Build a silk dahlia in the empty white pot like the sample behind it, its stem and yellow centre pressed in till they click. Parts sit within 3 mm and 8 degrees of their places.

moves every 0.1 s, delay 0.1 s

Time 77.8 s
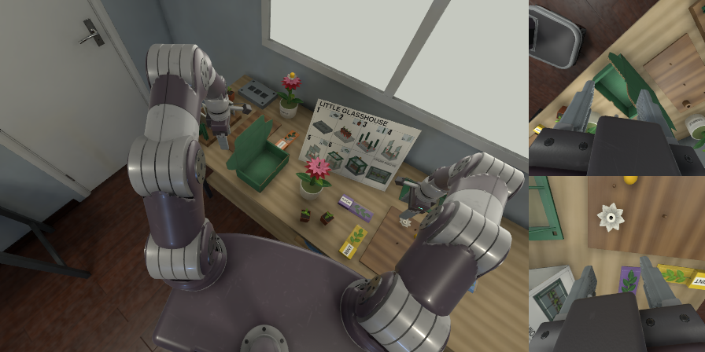C560 R631718337499600500465499407061e603605307 L461675387500600500502500600060e460569338

R528529487
R519520491
R509509496
R502503498
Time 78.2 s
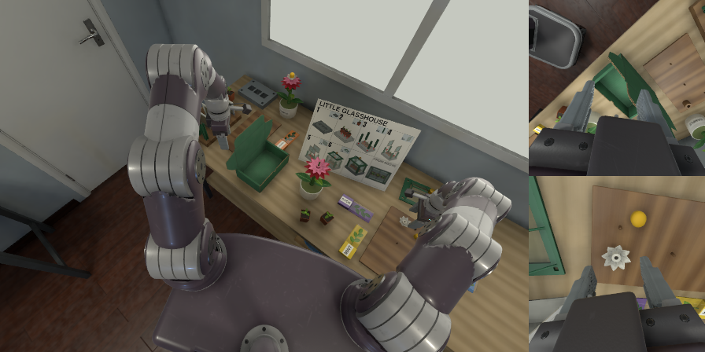C560 R644731332499600500464499407061e609621301 L461675387500600500502500600060e460569338

hold
hold
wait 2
R498499500
hold
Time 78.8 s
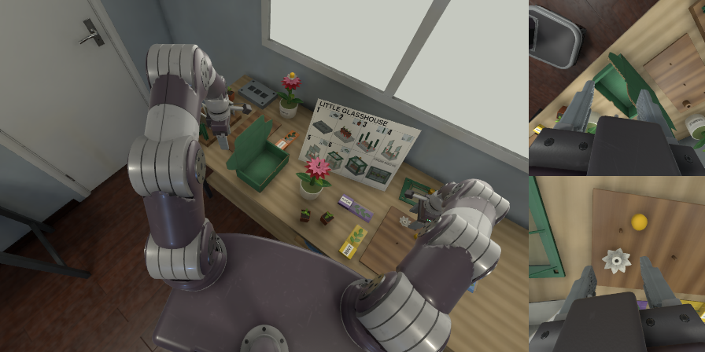C560 R645732332500600500465500407061e609622301 L461675387500600500502500600060e460569338

R498498500
hold
hold
hold
R498506500501501500500
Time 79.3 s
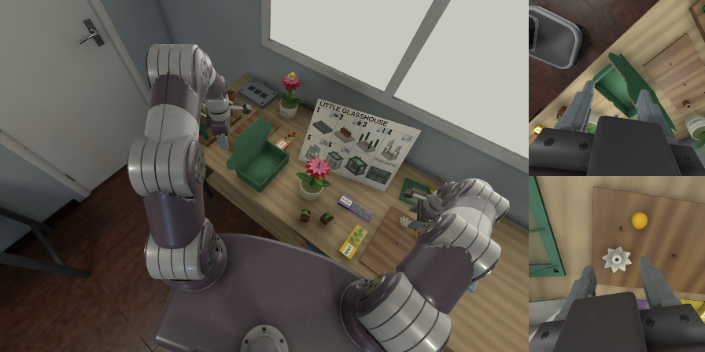C560 R644732332500600500465500406061e609622301 L461675387500600500502500600060e460569338

R496513500
R496517501
R496517501
R497515500
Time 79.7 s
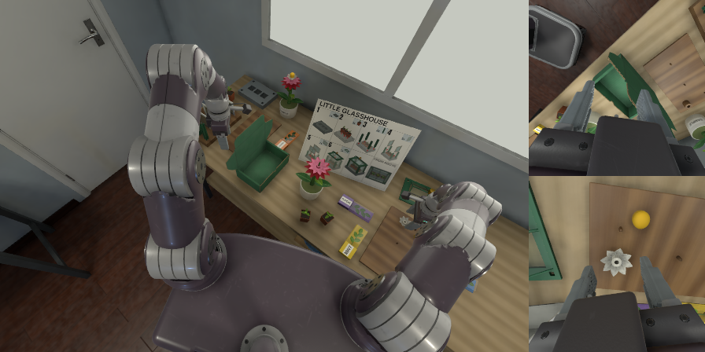C560 R643737332500600500464500407061e608627301 L461675387500600500502500600060e460569338

R498512500
R499508500
R499505499500501500483
hold
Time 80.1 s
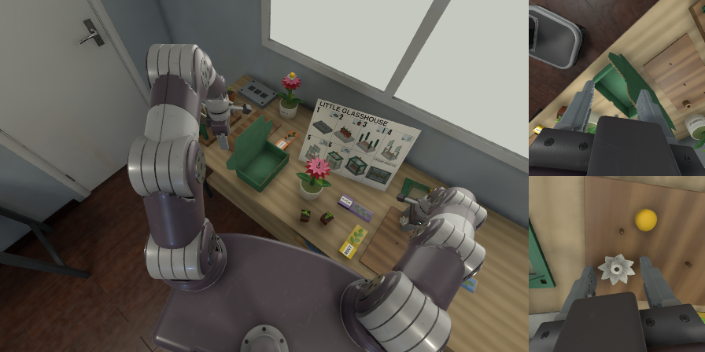C560 R642743333500600500464500407061e607634301 L461675387500600500502500600060e460569338

hold
R499498499500499499497
R499497499
R499490499500500500500
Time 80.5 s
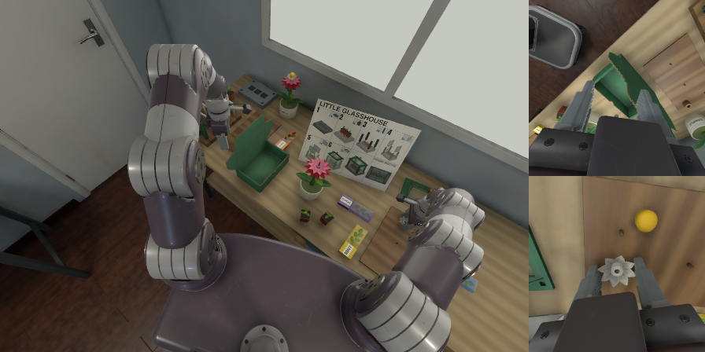C560 R643743333500600500463500407046e607635301 L461675387500600500502500600060e460569338

R499481499
R498469500
R494461501
R482456505
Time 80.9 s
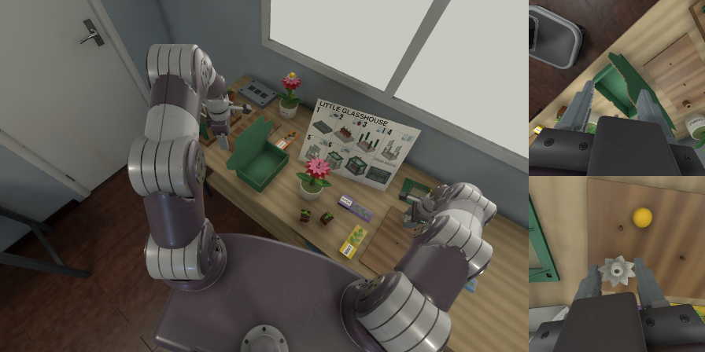C560 R642738333500600500463500407046e608626302 L461675387500600500502500600060e460569338

R469454509
R460456513
R455461515
R451466517
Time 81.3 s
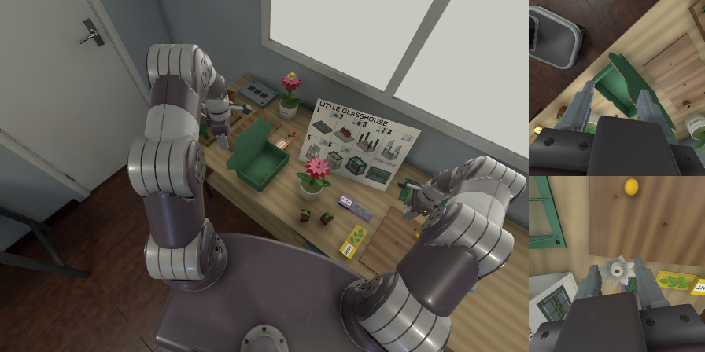C560 R632718337501600500463501407046e603603306 L461675387500600500502500600060e460569338

R448471517
R447473517
R447474517
R447474518
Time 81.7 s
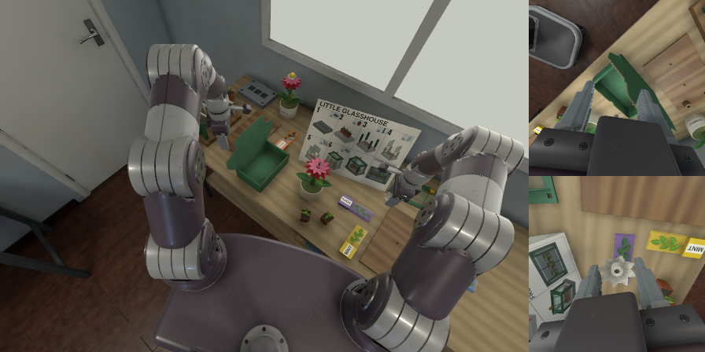C560 R611705344501600500463500407046e589589311 L461675387500600500502500600060e460569338

R447474518
R447474518
R446474518500499501500
R447474518
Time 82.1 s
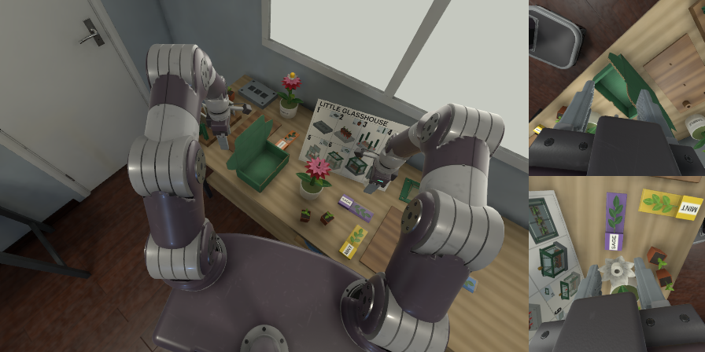C560 R589694352501600500463500407046e574579314 L461675387500600500502500600060e460569338

R448475518
R450479517
R456483515
R466490511
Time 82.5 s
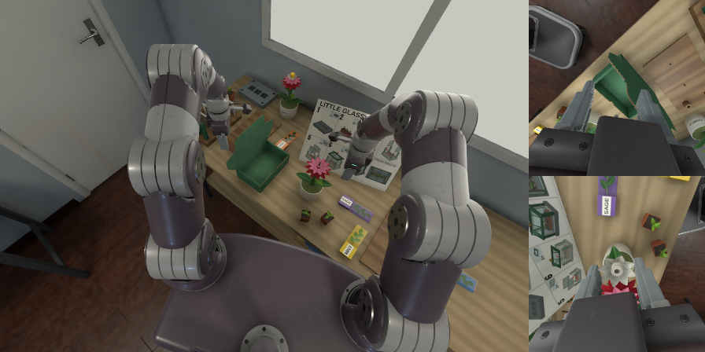C560 R570685359501600500464500407046e560573315 L462675387500600500502500600060e460569338

R476496507
R488499503
hold
hold
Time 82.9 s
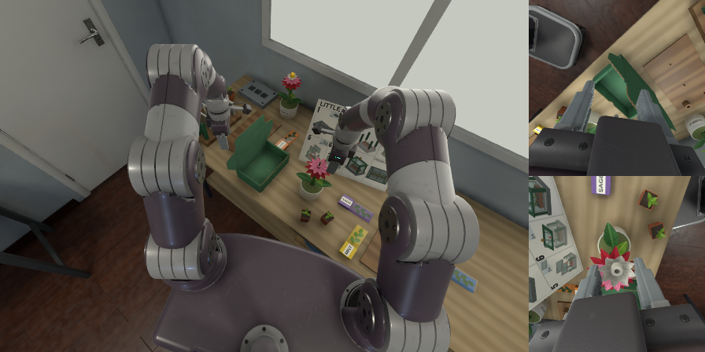C560 R557681363501600500464500407046e554572316 L462676387500600500502500600060e461569338

hold
hold
hold
R501499499
hold
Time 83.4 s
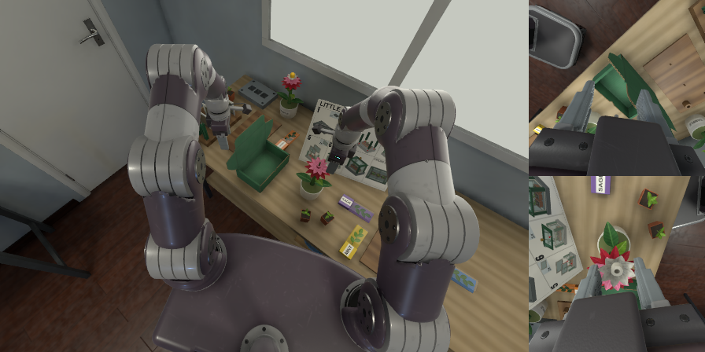C560 R557681363500600500464500407046e554572316 L462675387500600500502500600060e460569338

R501500498
hold
hold
R496499503
R490500508
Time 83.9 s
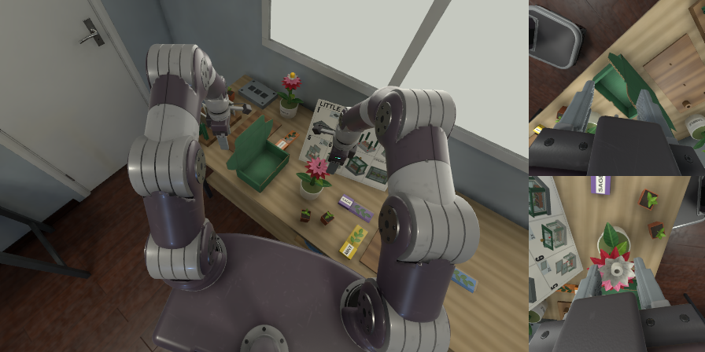C560 R557682363500600500464500407046e554573316 L462675387500600500502500600060e460569338

R485500512
R482501514
R485501511
R489501507
